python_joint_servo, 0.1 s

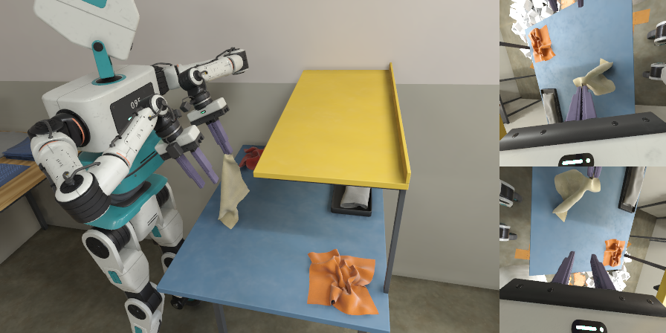R joints 85 35 -72 131 73 -98 -6, 405 -77 276, 39 14 -91, 91 10 41, 40. L joints 95 40 -82 137 77 -95 11, 382 111 272, 41 -5 -91, -91 -10 -40, 2. Torso joints 409. Base. Camera 887 -815 841, -36 77 -52, 92 37 -9
right.servo_j([1.475, 0.613, -1.248, 2.287, 1.266, -1.703, -0.103])
right.gripper.move(0.040)
left.servo_j([1.663, 0.691, -1.430, 2.390, 1.342, -1.650, 0.194])
left.gripper.move(0.002)
torso.move(0.409)
base.move(0.000, 0.000, 0.000)

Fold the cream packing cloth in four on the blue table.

right.servo_j([1.475, 0.613, -1.248, 2.288, 1.265, -1.703, -0.102])
left.gripper.move(0.005)
